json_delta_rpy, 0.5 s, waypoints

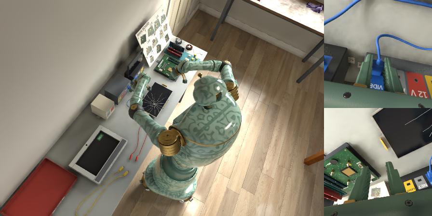R 458 -244 140, 34 0 -94, 0 100 0, 29. L 594 13 47, 37 13 -92, -33 94 0, 19. Base. Camera -127 690 1525, 27 -43 -86, -67 -72 15

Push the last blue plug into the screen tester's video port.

{"right": {"position": {"x": -37.9, "y": 0.3, "z": 0.3}}, "left": {"position": {"x": 1.6, "y": -0.3, "z": 0.4}, "rotation": {"roll": -0.1, "pitch": -0.4, "yaw": 0.0}, "grip": 0.26}, "base": {"forward": -0.5, "left": 0.0, "turn_left": 0.0}}
